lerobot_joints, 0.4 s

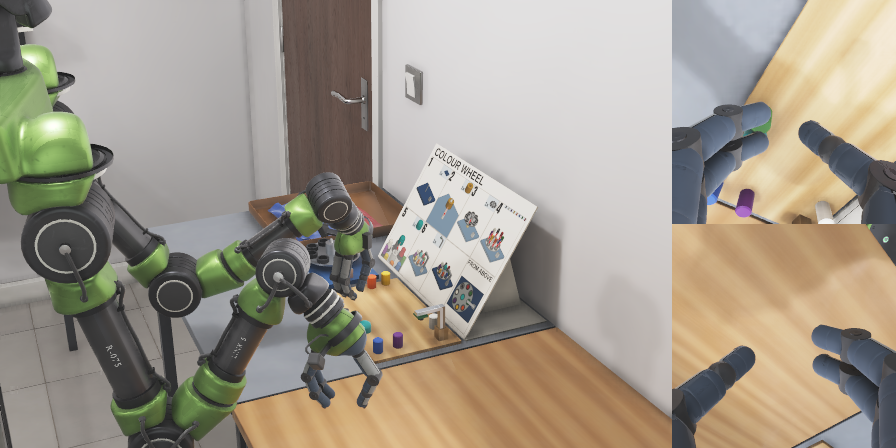R joints 12 8 142 -17 -108 -162, 446 -324 142, 9 1 -100, -77 64 -7, 40, tips 0 -29 145, 12 27 146, -12 28 147. L joints -16 28 97 -27 -93 -145, 640 116 79, 1 0 -100, 87 49 1, 20, tips 0 19 146, 12 -18 147, -12 -18 146. Torso joints 507. Base. Camera 15 -1468 972, 32 86 -40, 93 -36 -2
{"right_j1.pos": 11.5, "right_j2.pos": 8.2, "right_j3.pos": 141.8, "right_j4.pos": -17.4, "right_j5.pos": -107.8, "right_j6.pos": -162.4, "right_grip.pos": 31, "right_thumb_x.pos": 0.0, "right_thumb_y.pos": -29.1, "right_thumb_z.pos": 145.4, "right_index_x.pos": 11.5, "right_index_y.pos": 27.5, "right_index_z.pos": 146.5, "right_middle_x.pos": -11.5, "right_middle_y.pos": 27.6, "right_middle_z.pos": 146.8, "left_j1.pos": -15.8, "left_j2.pos": 28.5, "left_j3.pos": 96.5, "left_j4.pos": -27.4, "left_j5.pos": -93.4, "left_j6.pos": -144.6, "left_grip.pos": 16, "left_thumb_x.pos": 0.0, "left_thumb_y.pos": 19.1, "left_thumb_z.pos": 145.7, "left_index_x.pos": 11.5, "left_index_y.pos": -17.8, "left_index_z.pos": 146.8, "left_middle_x.pos": -11.5, "left_middle_y.pos": -17.8, "left_middle_z.pos": 146.3, "t1.pos": 507.3, "forward.pos": 0.0, "left.pos": 0.0, "turn_left.pos": 0.0}

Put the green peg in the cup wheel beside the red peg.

{"right_j1.pos": 11.5, "right_j2.pos": 8.2, "right_j3.pos": 141.8, "right_j4.pos": -17.4, "right_j5.pos": -107.8, "right_j6.pos": -162.4, "right_grip.pos": 31, "right_thumb_x.pos": 0.0, "right_thumb_y.pos": -28.8, "right_thumb_z.pos": 145.4, "right_index_x.pos": 11.5, "right_index_y.pos": 26.9, "right_index_z.pos": 146.4, "right_middle_x.pos": -11.5, "right_middle_y.pos": 27.1, "right_middle_z.pos": 146.7, "left_j1.pos": -18.5, "left_j2.pos": 27.1, "left_j3.pos": 95.1, "left_j4.pos": -28.3, "left_j5.pos": -91.8, "left_j6.pos": -141.6, "left_grip.pos": 15, "left_thumb_x.pos": 0.0, "left_thumb_y.pos": 19.1, "left_thumb_z.pos": 145.6, "left_index_x.pos": 11.5, "left_index_y.pos": -17.8, "left_index_z.pos": 146.7, "left_middle_x.pos": -11.5, "left_middle_y.pos": -17.8, "left_middle_z.pos": 147.1, "t1.pos": 507.3, "forward.pos": 0.0, "left.pos": 0.1, "turn_left.pos": 0.0}
